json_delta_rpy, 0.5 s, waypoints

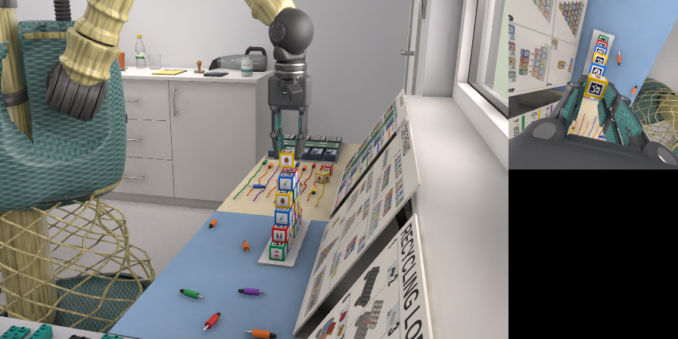R 484 -649 904, 0 -1 -100, -84 54 0, 29. Base. Camera 111 -1583 1168, 29 91 -29, 95 -30 0

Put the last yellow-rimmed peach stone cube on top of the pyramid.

{"arm": {"position": {"x": 1.4, "y": 0.4, "z": -15.9}, "rotation": {"roll": 0.0, "pitch": -0.1, "yaw": -0.2}, "grip": 0.39}, "base": {"forward": 0.1, "left": 0.1, "turn_left": 0.0}}
